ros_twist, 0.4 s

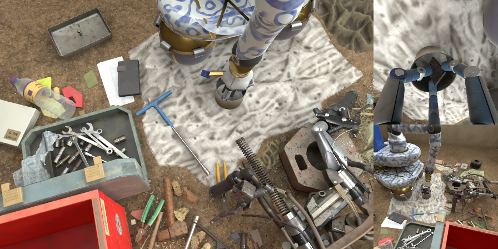R 303 -86 73, -18 0 -98, -70 70 13, 30, tips 0 -17 141, 24 6 144, -25 6 144. Camera 750 -337 991, -37 8 -93, 29 96 -3

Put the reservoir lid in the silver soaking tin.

twist: {linear: {x: 0.000, y: 0.000, z: 0.009}, angular: {x: 0.00, y: 0.00, z: 0.00}}
gripper: {position: 0.059}
thumb: {thumb_x: 0.000, thumb_y: -0.052, thumb_z: 0.013}
index: {index_x: 0.069, index_y: 0.036, index_z: 0.021}
middle: {middle_x: -0.067, middle_y: 0.035, middle_z: 0.021}
